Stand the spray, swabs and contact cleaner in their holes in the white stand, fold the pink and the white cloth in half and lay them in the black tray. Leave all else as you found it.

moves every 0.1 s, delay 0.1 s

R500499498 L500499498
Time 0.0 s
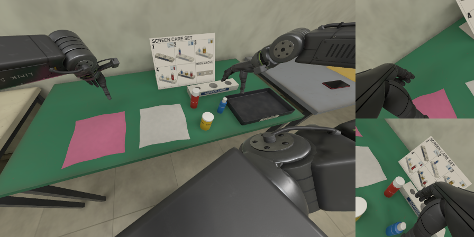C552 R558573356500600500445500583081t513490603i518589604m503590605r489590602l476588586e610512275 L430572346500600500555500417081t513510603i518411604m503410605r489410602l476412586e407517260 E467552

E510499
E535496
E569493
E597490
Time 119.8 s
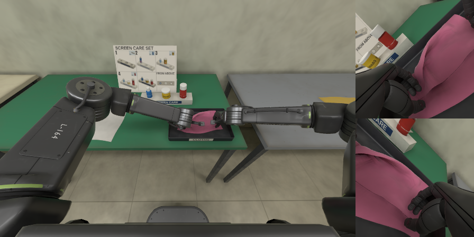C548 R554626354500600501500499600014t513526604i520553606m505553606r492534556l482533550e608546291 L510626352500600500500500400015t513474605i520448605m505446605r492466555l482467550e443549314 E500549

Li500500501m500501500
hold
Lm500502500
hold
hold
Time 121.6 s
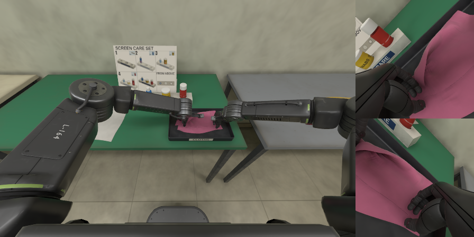C548 R554626353500599488500512599014t513526604i520552605m505553605r492534556l482533550e607544293 L510626357500599488500488401011t513474605i519451605m505450604r492466555l482467550e444550314 E500549

L497502517i501493502m500494503
L497502517i501492502m500493503
Rm500500501 L497502517i501492502
R499501499 L497502516i501492502m500492503
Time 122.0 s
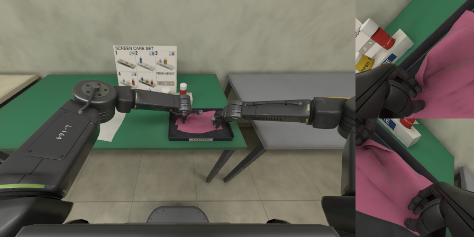C548 R554626353499599488500512599014t513526604i520553605m505553604r492534556l482533550e607544293 L510626363500599488500488401012t513474605i519450605m505450605r492466555l482467550e445551314 E500549

L496502516
L496502514i501491502m500491503
R499500500
Li502490502m501491503
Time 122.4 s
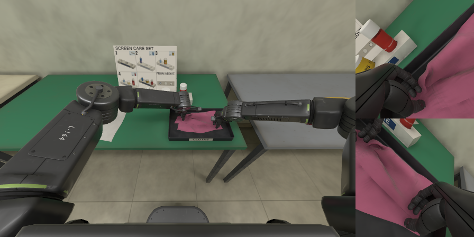C548 R554626353500599488500512599014t513526604i520553605m505553605r492534556l482533550e607545293 L509626368500599488500488401012t513474605i519449605m505450605r492466555l482467550e447552314 E500549

Lm501491503
Ri499500500 Lm501490503
hold
hold
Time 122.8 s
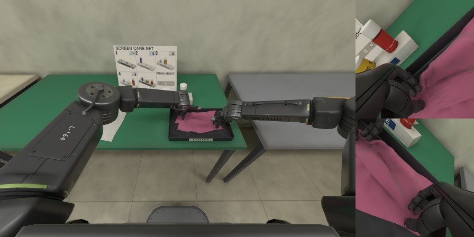C548 R554626353500599488500512599014t513526604i520553605m505553605r492534556l482533550e607545293 L509626369500599488500488401014t513474605i520448605m505448605r492466555l482467550e447552314 E500549

Li501491501
Lm501491502
Ri501500500
hold
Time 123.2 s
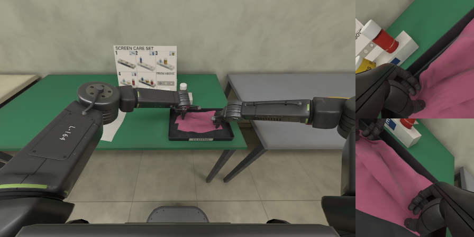C548 R554626353500599488500512599014t513526604i519553605m505552605r492534556l482533550e607545293 L509626369500599488500488401017t513474605i520444605m505446605r492466555l482467550e447552314 E500549

Li501496501m500493503
Lm500494503
L499500499i501497501m500495503
L499494498
L499490494i500499501
L498487488i500501501m500497502
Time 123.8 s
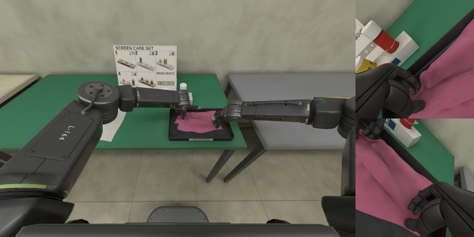C548 R554626353500599488500512599013t513526604i520552605m505552605r492534556l482533550e607544293 L509625369500599488500488401019t513474605i521442606m505443607r492466555l482467550e447552314 E500549

L496489481i499505499m500501500
Rm499502500 L495494476m500505498
L495501477m500505498
L496507483i500501500m500504498
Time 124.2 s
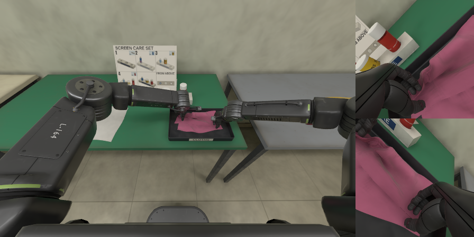C548 R554626353499599488500512599014t513526604i520552605m505553605r492534556l482533550e607544292 L508622363500599488500488401017t513474605i520446606m505444607r492466555l482467550e444548314 E500549

L498509489i500501500
Ri500501501
Rm501501501 L499503497
hold
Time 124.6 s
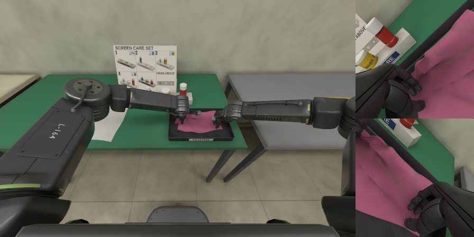C548 R554626353499599488500512599014t513526604i520552605m504553605r492534556l482533550e607544292 L507624359500599488501488401015t513474605i520447606m505447605r492466555l482467550e442549314 E500549

Ri500502500
hold
Rm500499500
L499501499
L499503499
L499504499
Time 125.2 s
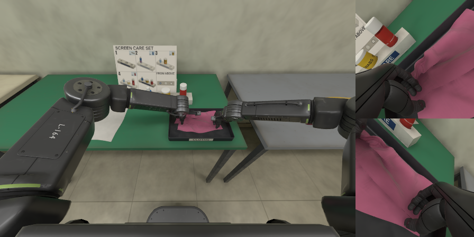C548 R554626353500599488500512599014t513526604i520552605m505553605r492534556l482533550e607544292 L507625359500599488500488401015t513474605i520447606m505447605r492466555l482467550e442549314 E500549

L499504499
hold
L500500499
hold
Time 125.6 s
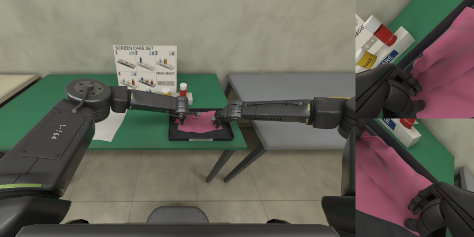C548 R554626353500599488500512599014t513526604i520553605m505553605r492534556l482533550e607544292 L507626359500599488500488401014t513474605i520447605m505448605r492466555l482467550e442550314 E500549

L499500499
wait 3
R500500498m500501500 L500500497
R500500497 L501500494
R500500496 L502500491m500499501
R501500495 L502500488
R501500495m500499500 L502500488
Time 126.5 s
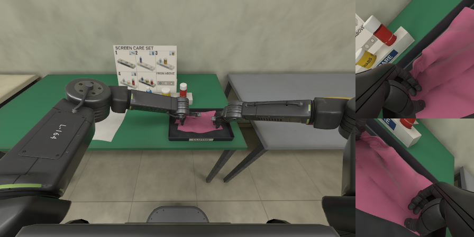C548 R554626353500599488500512599015t513526604i520554605m505554605r492534556l482533550e607544292 L508626358500599488501488401015t513474605i520447606m505447605r492466555l482467550e442550314 E500549

R501500495 L502499487
R501500495 L503499488
R501500495i500499500 L503499488
R501500494 L503500488
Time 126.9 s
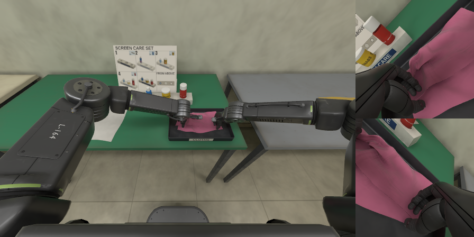C548 R555626351499599488500512599015t513526604i520554606m505553605r492534556l482533550e608544291 L508626354500599488500488401015t513474605i520447606m505446606r492466555l482467550e442549314 E500549

R501500494 L502500488m500501499
R501500495i500499500 L502499487
R501499495i500498500 L502499488
R500500495 L502499488
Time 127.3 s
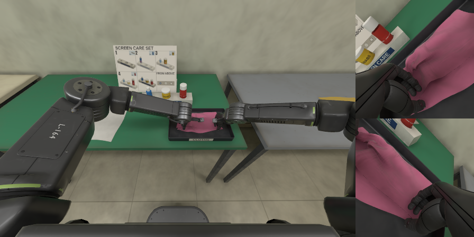C548 R555626350499599488500512599015t513526604i520554606m505553605r492534556l482533550e609545290 L510626350500599488500488401014t513474605i520447605m505447605r492466555l482467550e442549314 E500549

R500500495m500499500 L502500488
R500500496 L502500490
hold
hold
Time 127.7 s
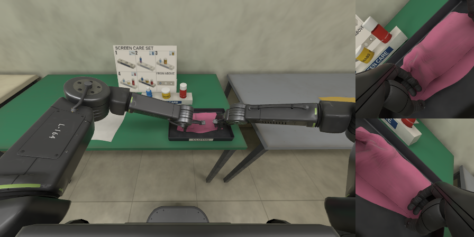C548 R555626349499599488500512599014t513526604i520553606m505552605r492534556l482533550e610545290 L511626347500599488500488401014t513474605i520447606m505448605r492466555l482467550e442549314 E500549

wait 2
R500496499m500501500 L499496499
R500491499i499500499 L499491499
R499483499 L499483499
R499477499i500501500 L499477499
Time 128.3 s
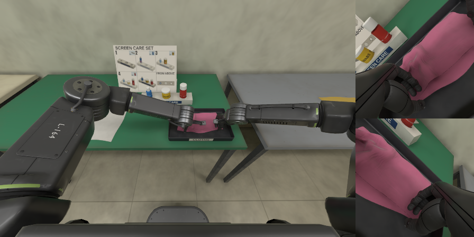C548 R556625348500599488500512599014t513526604i520552605m505553605r492534556l482533550e610544289 L511625346500599488500488401014t513474605i520447606m505448605r492466555l482467550e442548313 E500549

R498481499 L499481499
L499489499
R499495499
hold
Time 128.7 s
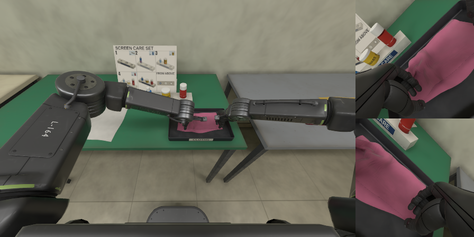C548 R556619348500599488500512599015t513526605i520553605m505553605r492534556l482533550e611542288 L511619346500599488501488401014t513474605i520447605m505448605r492466555l482467550e441545313 E500549

hold
hold
R499491499t500494500i500505500m500505500 L499491498t500505500i500495500m500494500
R498482500t500489500i500511500m500511500 L498481499t500511500i500489500m500489500
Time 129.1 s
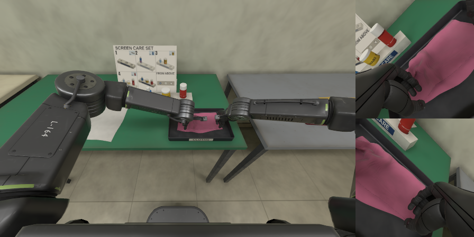C548 R556619348500599488500512599015t513526605i520553605m505553605r492534556l482533550e611542288 L511619346500599488500488401015t513474605i520447605m505447605r492466555l482467550e441544313 E500549

R493471501t500484500i500516500m500515500e497485500 L492469501501501500500t500515500i500484500m500484500e490478497
R485464502501500499500t500482500i500517500m500517500 L484463503t500518500i500483500m500483500e487468494
R472467504501501499500t500485500i500514500m500514500 L471467508502501500500t500515500i500485500m500485500e476467491
R460473507502502499500 L458474511502501500500m500491500
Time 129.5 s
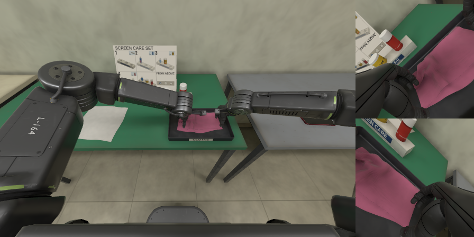C548 R553610349500599489500511599051t513508605i520571606m505571606r492534556l482533550e611538287 L508609347500599489500489401050t513492605i520429606m505429605r492466555l482467550e438538312 E500549

R449480510503502500500 L447481515503502500500
R442483512504502500500 L441484517503502500500e449497484
R438485512504502500500m500501500 L438485518503502500500
R437486512504502500500e450492531 L437486518503502500500
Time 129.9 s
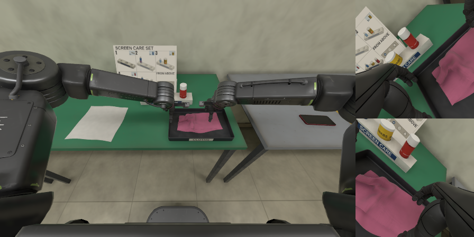C548 R537603353500600492502508600063t513501605i520577606m505577605r492534556l482533550e601534296 L491603352500600492498492400064t513499605i520422606m505423605r492466555l482467550e425532308 E500549

R437486512504502500500e445492529 L437486518504502500500
R437485512504502500500e444493525 L437486517504502500500
R438485512504502500500e443496522 L437486517504502500500
R439485512504502500500e443498518 L439486518504502500500
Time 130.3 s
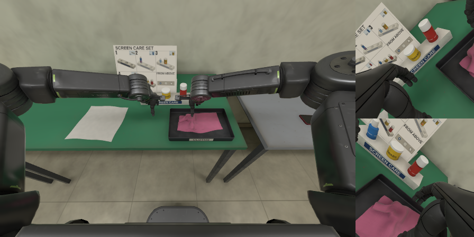C548 R516599358500600496505504600064t513501605i520577606m505578605r492534556l482533550e584531305 L470598359500600496495496400064t513499605i520422606m505423605r492466555l482467550e408532300 E500549

R443487511504502500500e446500514 L443487517504502500500
R450488510e451501510 L449488515
R461491507503501501500e462501506 L459490511502501501500
R473493505502501501500 L471492508502501501500
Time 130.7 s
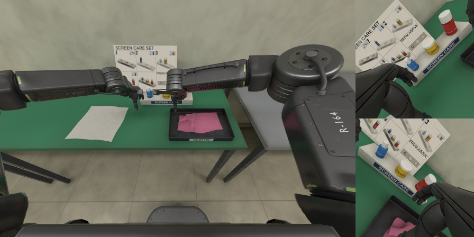C548 R498594362501600499507501600064t513501605i520577606m505578605r492534556l482533550e566530311 L452594365501600500493500400064t513499605i520422606m505423605r492466555l482467550e397532291 E500549

R485496503 L484495504
L494497501
R499499499
hold
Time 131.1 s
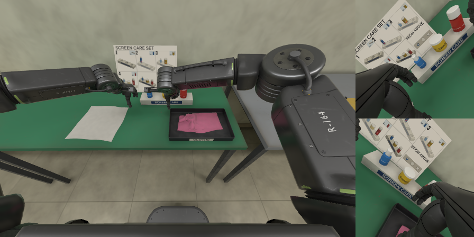C548 R492593363500600500508500600064t513501605i520577606m505578605r492534556l482533550e559530311 L446593366500600501492501400064t513499605i520422606m505423605r492466555l482467550e394533288 E500549

hold
R501499499
hold
R503499499 L503499499
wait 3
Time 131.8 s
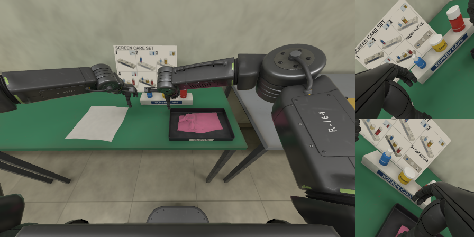C548 R492593363500600500508500600064t513501605i520577606m505578605r492534556l482533550e559530311 L446593366500600501492501400064t513499605i520422606m505423605r492466555l482467550e394533288 E500549

hold
hold
B500505500
B500514500
B500525500
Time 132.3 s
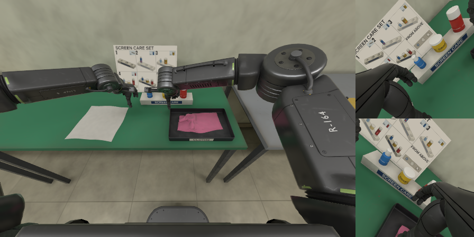C548 R492593363500600500508500600064t513501605i520577606m505578605r492534556l482533550e559530311 L446593366500600501492501400064t513499605i520422606m505423605r492466555l482467550e393533288 E500549

B500535500
B500545500
B499552500
B499558500
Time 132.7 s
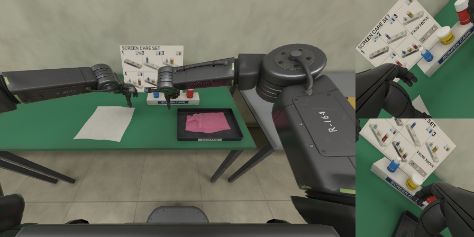C548 R492593363500600500508500600064t513501605i520577606m505578605r492534556l482533550e559530311 L446593366500600501492501400064t513499605i520422606m505423605r492466555l482467550e393533288 E500549

R500499499 B499561500
B500564500
B500565500
B500564500
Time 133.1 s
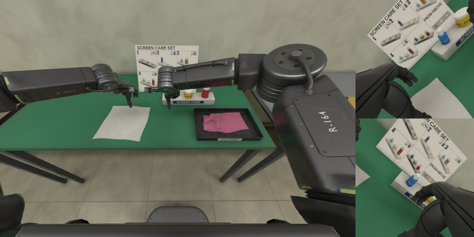C548 R492593363500600501508499600064t513501605i520577606m505578605r492534556l482533550e559530311 L446593366500600501492501400064t513499605i520422606m505423605r492466555l482467550e394533288 E500549

B499561500
B499556500
B499549500
B500542500
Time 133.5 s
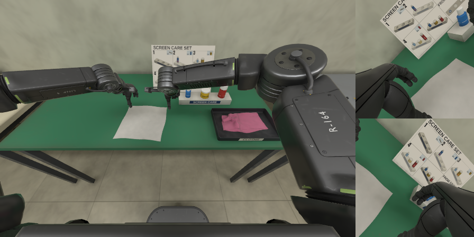C548 R493593363500600500508500600064t513501605i520577606m505578605r492534556l482533550e560530311 L446593366500600501492501400064t513499605i520422606m505423605r492466555l482467550e395533288 E500549

B500533500
B500523500
B500512501
hold
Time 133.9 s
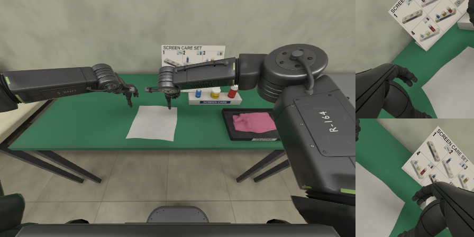C548 R493593363500600500508500600064t513501605i520577606m505578605r492534556l482533550e561530311 L447593366500600501492501400064t513499605i520422606m505423605r492466555l482467550e395533288 E500549

hold
hold
hold
hold
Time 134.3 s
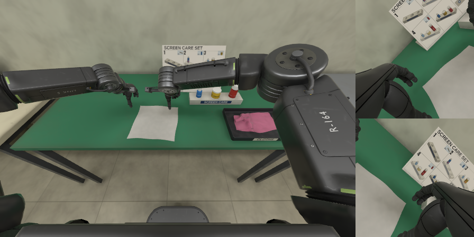C548 R493593363500600500508500600064t513501605i520577606m505578605r492534556l482533550e559530311 L446593366500600501492501400064t513499605i520422606m505423605r492466555l482467550e393533288 E500549

hold
hold
hold
R501507499 L501507499
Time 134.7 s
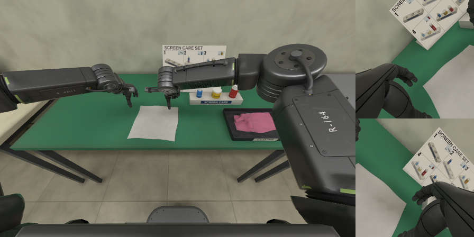C548 R493593363500600500508500600064t513501605i520577606m505578605r492534556l482533550e560530311 L446593366500600501492501400064t513499605i520422606m505423605r492466555l482467550e394533288 E500549

R501516498 L501516499
R501530498 L501530499
R502540498 L502540499
R502549498e494527505 L502549498
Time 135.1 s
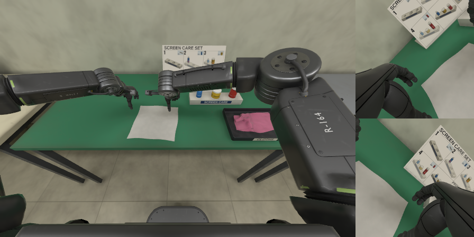C548 R493597363500600500508500600064t513501605i520577606m505578605r492534556l482533550e559533312 L446597367500600501492501400064t513499605i520422606m505423605r492466555l482467550e394535289 E500549

R502552498e491529505 L501553498
R502551498e491530504 L501551498
R501546498e491529503 L501546498500500500500
R501537498e492524502 L501537498
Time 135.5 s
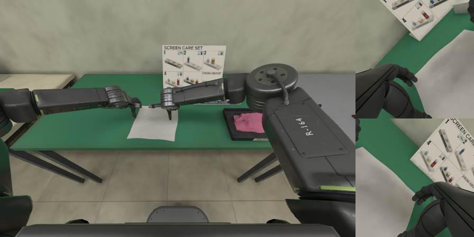C548 R493614363500600500508500600064t513501605i520577606m505578605r492534556l482533550e557542313 L446614366500600501492501400064t513499605i520422606m505423605r492466555l482467550e395542291 E500549

R501527499 L501527498
R501515498 L500516498
R501507498 L501507499
hold
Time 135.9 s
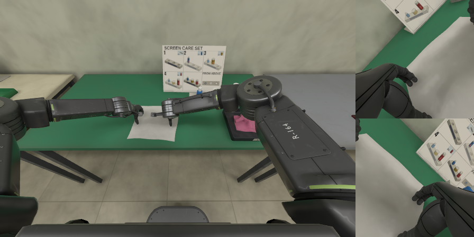C548 R493626362500600500508500600064t513501605i520577606m505578605r492534556l482533550e555548314 L446625366500600501492501400064t513499605i520422606m505423605r492466555l482467550e397548293 E500549

hold
hold
R501501500 L501501499
R501503500 L501504499
R501506500 L501506499
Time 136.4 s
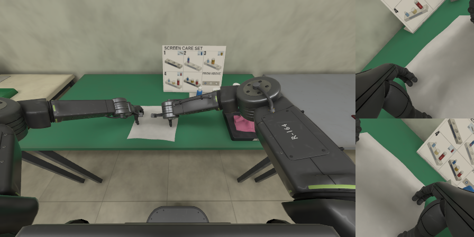C548 R493626362500600500508500600064t513501605i520577606m505578605r492534556l482533550e555549314 L446626366500600501492501400064t513499605i520422606m505423605r492466555l482467550e397548294 E500549

R501506500 L500506499
R501506499 L500506499
R501505499 L500505499
R500505499 L501505499
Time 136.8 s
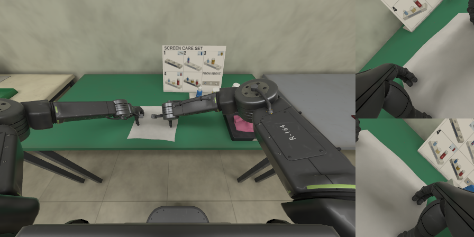C548 R493628363500600500508500600064t513501605i520577606m505578605r492534556l482533550e555550314 L446628366500600501492501400064t513499605i520422606m506423605r492466555l482467550e397549294 E500549

hold
Rt500499500
Rm500499500
hold
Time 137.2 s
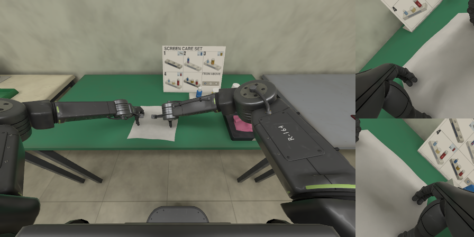C548 R493629364500600501508499600064t512501605i520577606m505578605r492534556l482533550e554551315 L446628367500600501492501400064t512499605i520422606m505423605r492466555l482467550e398550295 E500549

R501504499 Lt501500500m500500501
hold
Ri500501500m500499501 Li500500499
Rt500502500i500498500m500497501 Lt501498500i500501500m500503501
Rt500504500i500496500m500495501 L500504499t501495500i500504500m500505500
Li500506500
R501503499t500505500i500496500m500495500 Lt501494500
Ri500496500 Li500505500m500501500
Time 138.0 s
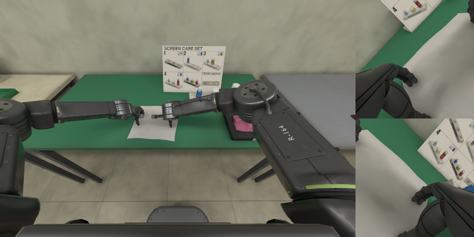C548 R493628364500600501508499600062t512501604i520574605m505578605r492534556l482533550e554551315 L446628367500600501492501400062t512500604i520426605m505423605r492466555l482467550e398550295 E500549

Rt500506500i500496500m500499500 L500503498t501493500i500505500
Ri500496500 Lt501497500i500506500
Ri500495500 L500503499
Rt500507500m500499500 Lm500501500
hold
